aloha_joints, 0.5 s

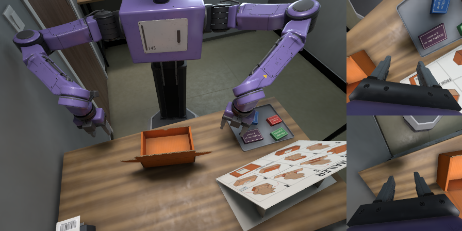R joints 102 63 76 110 -55 -102 73, 477 -273 976, 0 0 -100, -9 100 0, 50. L joints 117 55 55 108 -53 -88 44, 486 252 961, 0 -1 -100, 48 88 -1, 68. Torso joints 772. Base. Camera 839 37 1579, -57 -2 -82, 3 100 -5
[2.037, 0.965, 0.966, 1.888, -0.932, -1.528, 0.765, 0.72, 1.779, 1.108, 1.323, 1.926, -0.953, -1.783, 1.270, 0.53, 0.772, 0.000, 0.000, 0.000]

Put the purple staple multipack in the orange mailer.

[1.963, 1.192, 1.016, 1.900, -1.017, -1.607, 0.038, 0.72, 1.778, 1.107, 1.323, 1.926, -0.953, -1.783, 1.271, 0.53, 0.772, 0.000, 0.000, 0.000]
